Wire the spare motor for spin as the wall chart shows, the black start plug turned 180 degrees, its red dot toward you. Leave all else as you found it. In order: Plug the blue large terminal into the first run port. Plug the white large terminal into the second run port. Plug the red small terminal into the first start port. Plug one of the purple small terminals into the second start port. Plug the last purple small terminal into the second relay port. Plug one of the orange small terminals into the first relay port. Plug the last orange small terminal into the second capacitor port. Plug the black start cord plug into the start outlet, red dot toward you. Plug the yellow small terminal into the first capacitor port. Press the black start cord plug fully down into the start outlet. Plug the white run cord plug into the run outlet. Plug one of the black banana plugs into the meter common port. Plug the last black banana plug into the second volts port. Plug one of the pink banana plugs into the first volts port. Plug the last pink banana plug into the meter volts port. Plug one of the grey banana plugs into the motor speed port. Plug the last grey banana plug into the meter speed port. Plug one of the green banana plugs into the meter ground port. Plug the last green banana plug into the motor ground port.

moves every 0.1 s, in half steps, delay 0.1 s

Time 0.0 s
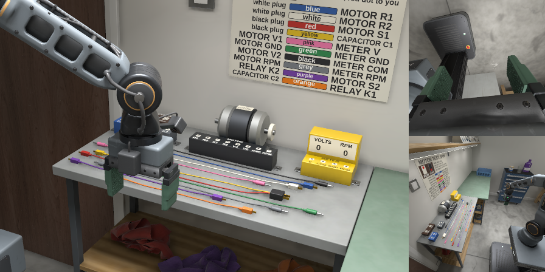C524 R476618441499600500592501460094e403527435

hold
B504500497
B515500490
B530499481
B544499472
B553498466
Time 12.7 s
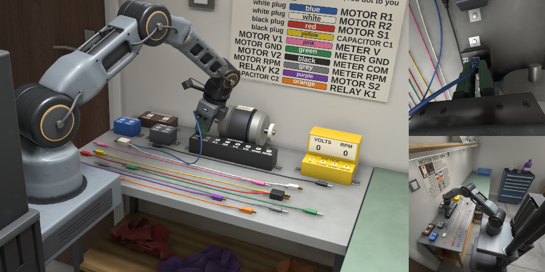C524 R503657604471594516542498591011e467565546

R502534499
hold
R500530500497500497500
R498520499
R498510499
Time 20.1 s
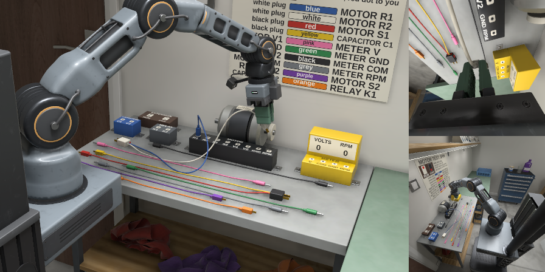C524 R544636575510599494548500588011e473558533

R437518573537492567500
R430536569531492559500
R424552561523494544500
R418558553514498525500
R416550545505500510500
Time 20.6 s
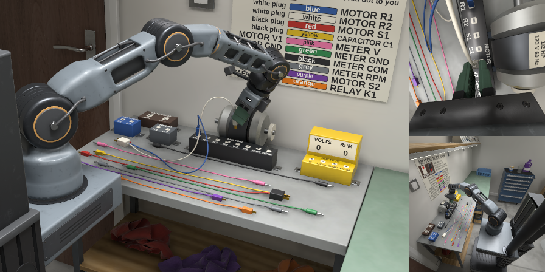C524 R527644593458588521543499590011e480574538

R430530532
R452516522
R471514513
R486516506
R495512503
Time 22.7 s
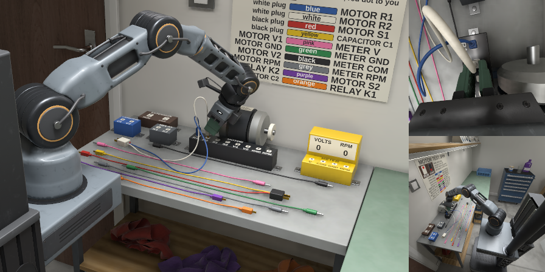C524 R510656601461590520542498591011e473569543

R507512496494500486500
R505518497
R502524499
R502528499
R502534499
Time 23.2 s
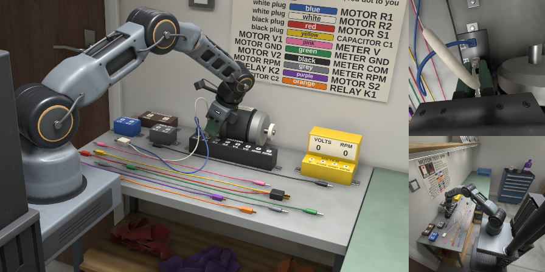C524 R510657601466592518542498591011e472568544

R502534499
R502532499
R500530500
R500520500
R500510500
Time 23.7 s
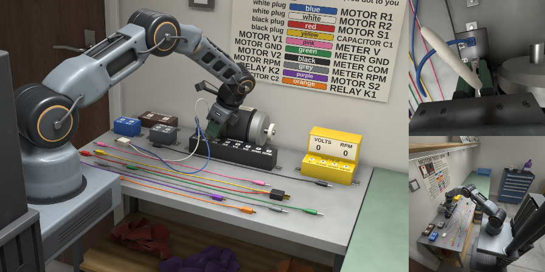C524 R510658601465592519542497591011e473570544

R500502500
R500496500
R500494500
hold
hold
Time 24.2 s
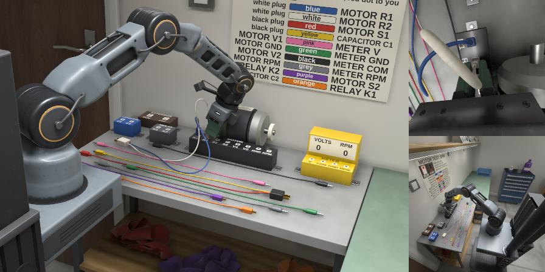C524 R510658601467593517542498591011e472569544

R500494500500500500510
R500494500499500502508
hold
hold
hold
R501504498
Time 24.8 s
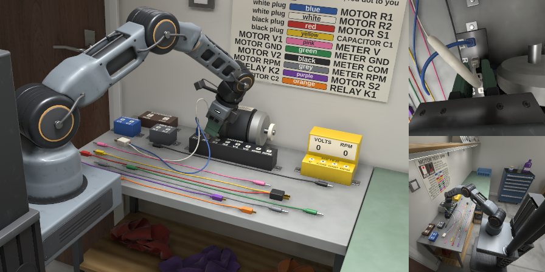C524 R510657601467593517542498591019e472568544

R508488494
R520456487
R531424480498500493500
R536400471493502481503
R516406467487516473500
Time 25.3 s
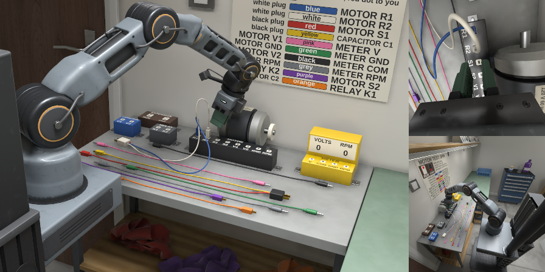C524 R515645598470594516542498591019e472565541

R483438464481540472500
R454476470479558473500
R440500477479564477500
R437510482482566484500
R436512484482568489500
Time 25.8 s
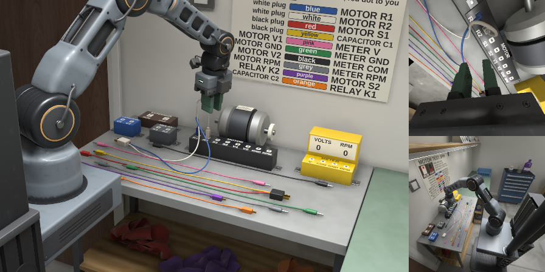C524 R507635590497600505576499565022e458546535

R432512484483570493500
R429510488485572496500
R425508487486576498500
R422506488489578501500
R424504489493578502500
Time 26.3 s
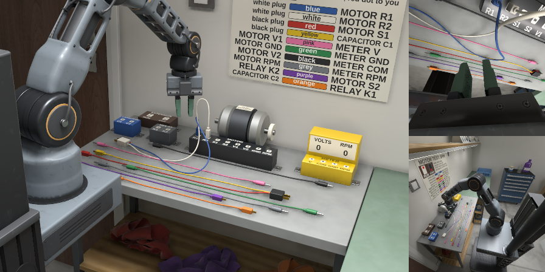C524 R488638586502600490600499504022e447540534

R424504490493578502500
R423504492494578505500
R424502495494578505500
R426502495494578507500
R426504497496578507500
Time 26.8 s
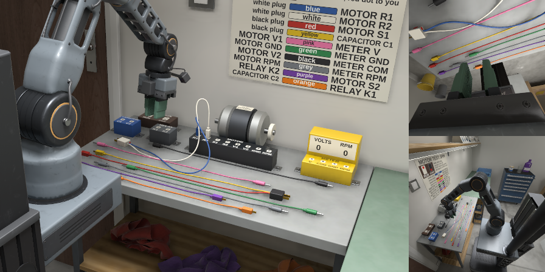C524 R468638584491599487577499437022e440537533

R428506498495578511500
R432510499493576517500
R437514501493574525500
R441520502493572533500
R446524499497568539500
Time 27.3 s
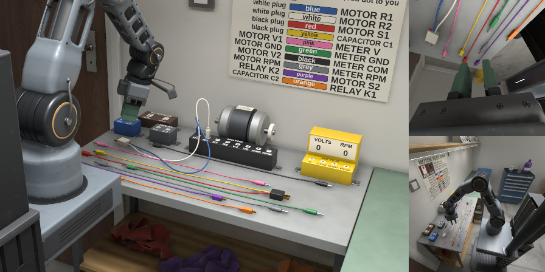C524 R449641584469595494518500402022e437535531

R452528499502564544500
R455530497509560548500
R459534497515558550500
R459540499518554547500
R458548502521550543500
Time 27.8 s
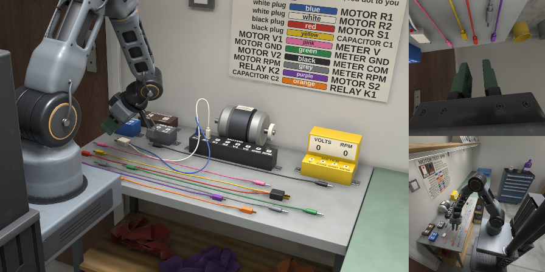C524 R436649583437573526461500408022e443538534

R460552507518538530500
R469552514511522513500
R478540512505508506500
R488520507
hold
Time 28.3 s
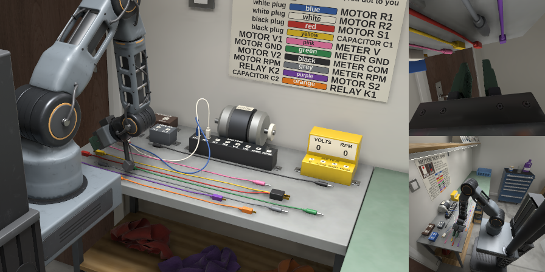C524 R427661586434557548441499419022e450550545

hold
hold
R475510516501492502496
R449522531505484506500
R449534531505484506500
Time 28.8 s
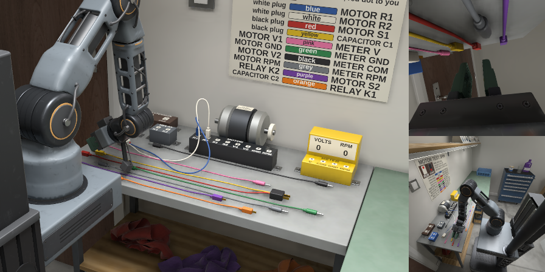C524 R424663588431556546444500417021e449551547

R467534520503488505500
R485530508
R495524503
R500512500
hold
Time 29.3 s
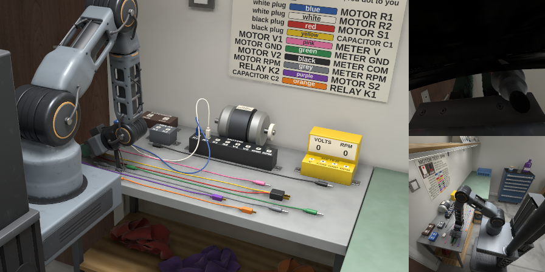C524 R417670592426553542450500413018e447560556

R500506500500500500482
hold
hold
hold
hold
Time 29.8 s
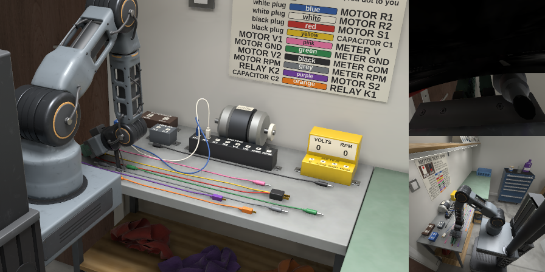C524 R418670592426553543450501413011e447560556

hold
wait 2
R510474495
R521438492496496499500
R540406493495488494500
R554394495495480490500
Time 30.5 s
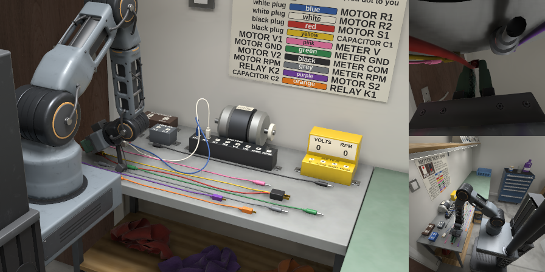C524 R420664591426553541451500413011e447555552

R567390499495474488500
R573392498494470486500
R580396498494460484500
R584404497495450482500
R587422496497438482500
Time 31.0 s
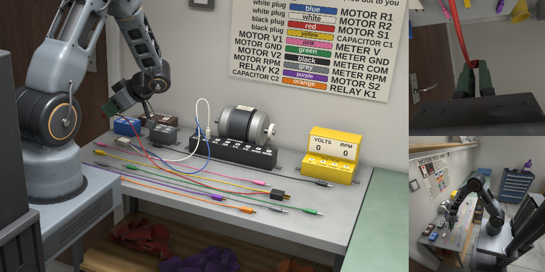C524 R437635590425564520475500403011e444539535

R585442495499428483500
R579466494500422485500
R571486491501420488500
R567498492503418488500
R565502492505420491500
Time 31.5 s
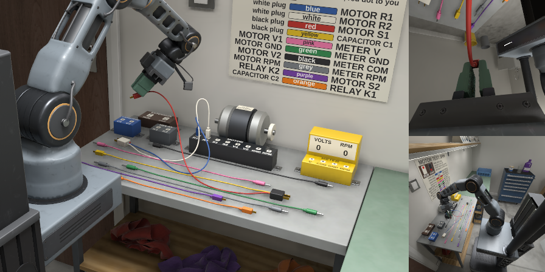C524 R459622588438574474538500408011e448544540

R567504492507420491500
R568504495508418494500
R570502495508418494500
R570502497508418494500
R571502498509420496500
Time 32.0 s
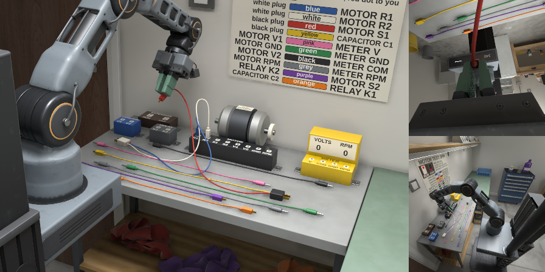C524 R477622587475580446590500457011e449550546

R573502500509420498500
R575504501511418499500
R574504503514418502500
R578508504519422506500
R582514505526424512500
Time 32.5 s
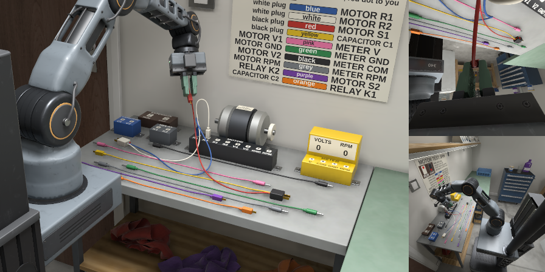C524 R498623587518587454594500535011e449546542

R584522504534432520500
R582528505537442529500
R578536504539454536500
R576540505540462543500
R576544505541466551500
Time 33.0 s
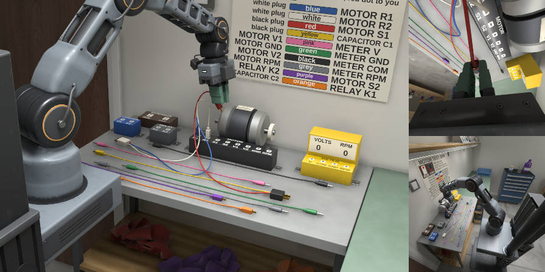C524 R519630588509599493564500577011e461549536

R573550508540468557500
R554560514534472554500
R524570519527478545500
R471570529516488525500
R431562536506496508500
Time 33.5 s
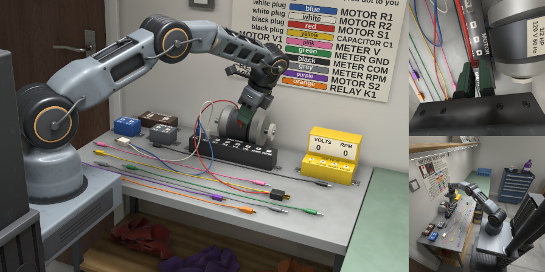C524 R532643590465592518544499590011e481575537

R425534535502498501500
R445518526
R471514513
R484516506
R493512502
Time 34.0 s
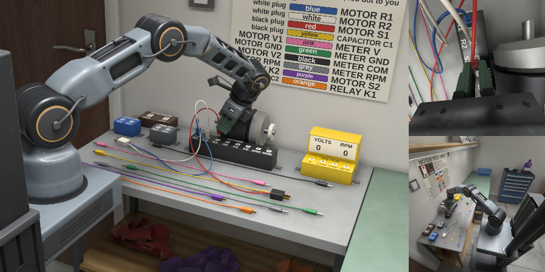C524 R518653598461590520542498591011e477572541

hold
hold
hold
R502506501
R501510502
R499512502
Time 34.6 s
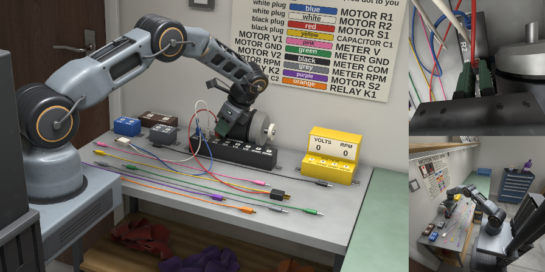C524 R517655598461590520542498591011e477572542

R499508502
R499506502
hold
hold
R502504501497500495500
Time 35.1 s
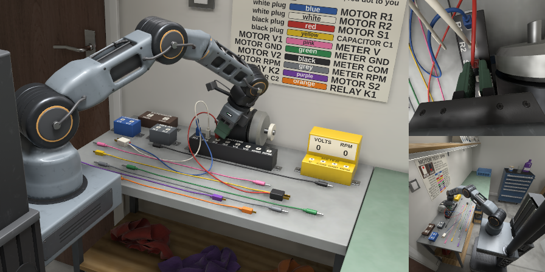C524 R517656598461590520542498591011e477573542

R504504499495500488500
R507504498494502486500
R512506495496502486500
R511516497496500491500
R507524498
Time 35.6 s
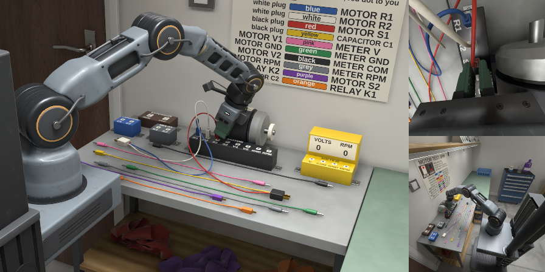C524 R517657598468593517542498591011e475571543

R504532499
R502536501
R502534501
R500530500
R500520500
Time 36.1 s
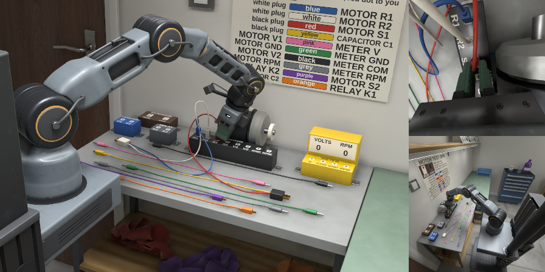C524 R518658598468593517542498591011e476573543

R499510502
R499502502
R499496502
hold
hold
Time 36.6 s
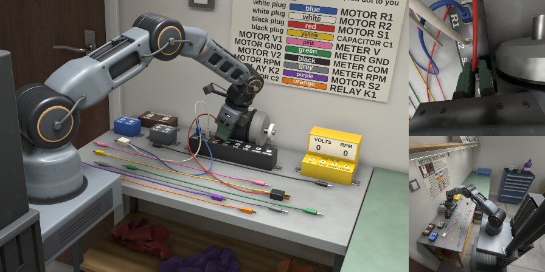C524 R518658598470594516542499591011e475572543

R499496502500500500510
R499496502500500500508
hold
hold
hold
R501500498
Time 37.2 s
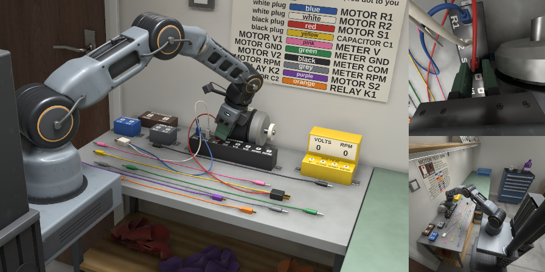C524 R518658598470594515542499591020e475571543

R508484494
R520452489
R531420480498502493500
R536396469491502481500
R521412450483500466500
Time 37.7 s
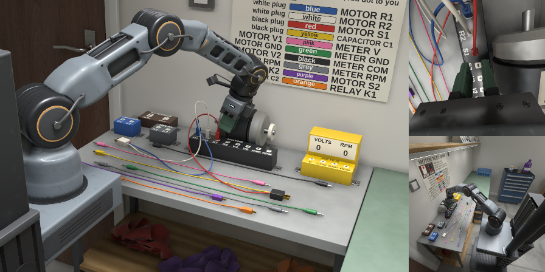C524 R522648596472595515542498591019e474567540

R492454427475500451500
R463490412471502442500
R446506405470502437500
R442508406470500439500
R443504415472500446500
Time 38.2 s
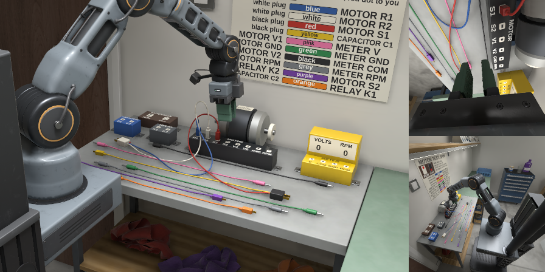C524 R517637574522597491543499590019e453540529

R449504425475500451500
R452510428476500454500
R452522430477500456500
R452540434479500458500
R459562438480500461500
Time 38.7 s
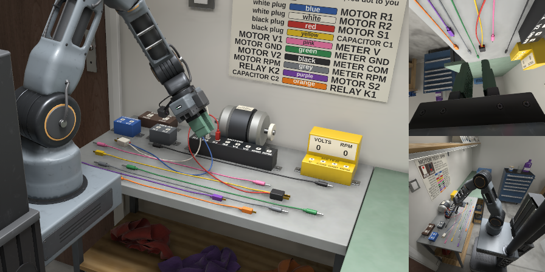C524 R505639555557577473543500590019e443535527

R472582440481500463500
R488586449486500471500
R506572464492500483500
R516548480
R511522491
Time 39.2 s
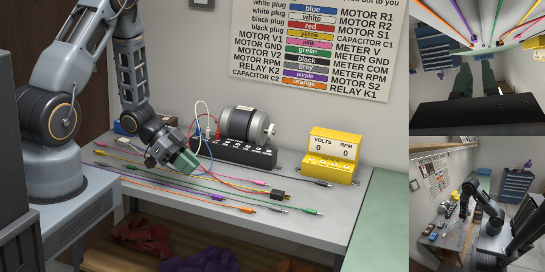C524 R499658541577553464542501591019e451549544

R502506499
hold
hold
R524506488500500500497
R546514478
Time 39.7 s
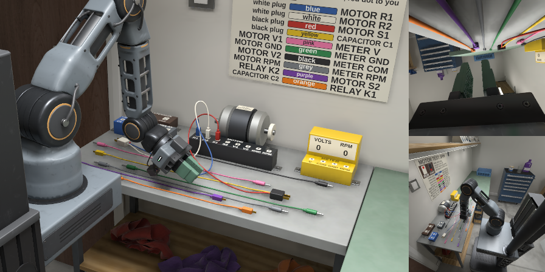C524 R501661540577553464542500591019e453551545

R556520472
R553520474501498498500
R537524481
R519528491
R505526497
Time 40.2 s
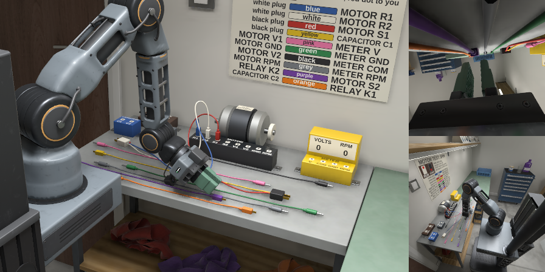C524 R513666534577553464542500591016e464556542

R500520500
R500510500
R500506500499500502484
hold
hold
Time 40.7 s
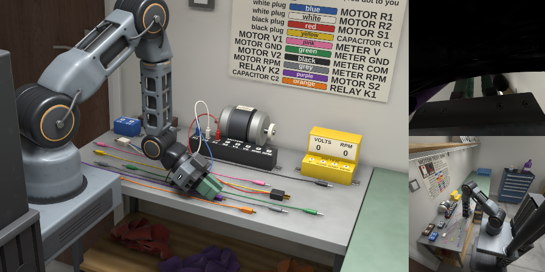C524 R514670534577552465542500591016e466560543

hold
hold
hold
hold
hold
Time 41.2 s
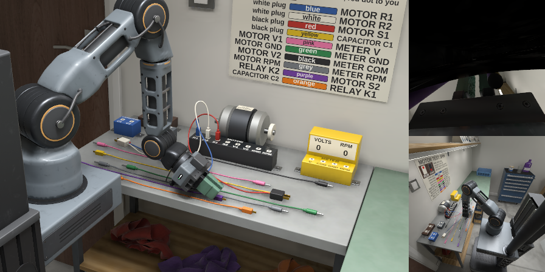C524 R514670534578552465542499591011e466560543

hold
hold
hold
R493474502501500504500
R489440509502500507500
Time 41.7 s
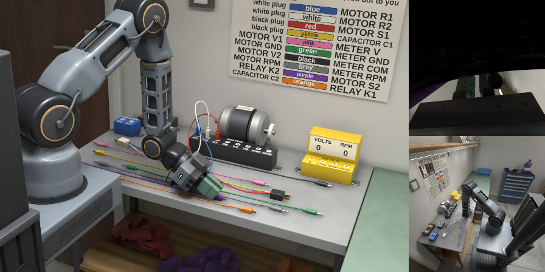C524 R514668534577553465542500591011e465558542

R497408524506500514500
R508396536510500524500
R519400543513500529500
R523414544514500531500
R525434545515500534500
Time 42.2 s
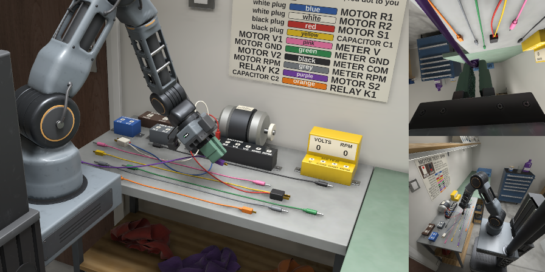C524 R515645542566569470542500591011e452540529

R526450547517500534500
R527466550517500534500
R529478552518498539500
R531492557521498543500
R535502566524500548500
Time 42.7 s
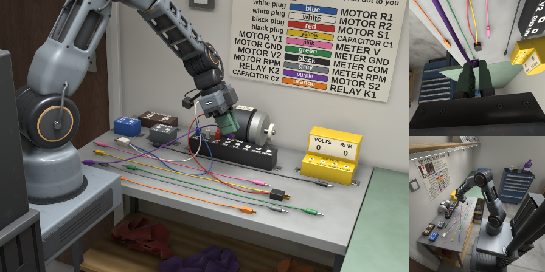C524 R523635557535592484542499591011e453537523

R539510580527500558500
R543514589530498563500
R539516588532498561500
R534520583529498558500
R528524570525500551500
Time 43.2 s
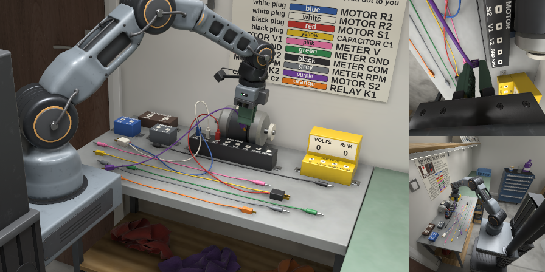C524 R534638579482598510542499591011e475560532

R520530560521500542500
R496544549514500529500
R464566539508500517500
R447564533
R447536526
